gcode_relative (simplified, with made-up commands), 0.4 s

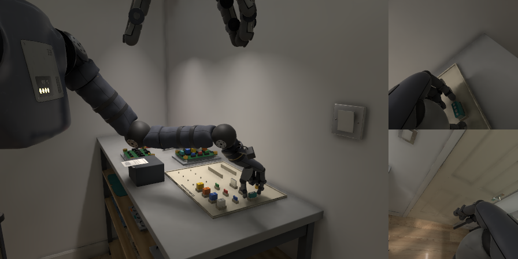R 400 -270 453, 0 0 -100, 100 0 0, 96, tips 15 -12 123, 21 106 124, 4 106 125, -13 107 122, -28 104 102. L 626 205 31, -1 0 -100, -92 -39 1, 25, tips 15 -19 125, 15 -75 125, 6 -43 75, -10 -40 66, -21 -39 60. Base. Camera 390 -574 414, 6 97 -21, 100 -6 0

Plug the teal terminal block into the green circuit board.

T2 G91 G1 X0.1 Y0.0 Z-0.7 A0.0 B0.0 C0.0 S17.2
T2 M100 (thumb) 0.2 -6.2 -0.1
T2 M100 (index) 0.2 4.5 -0.1
